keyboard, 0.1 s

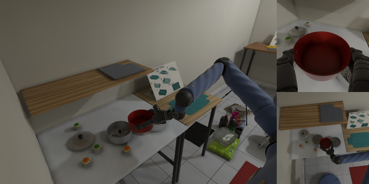R 16 696 858, -71 53 47, 55 0 84, 152, tips 0 -94 175, 15 91 177, -15 88 178. Base. Camera 851, -2 49 87, 100 3 0

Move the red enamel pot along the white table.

> d7 f5 s11 e1 x7
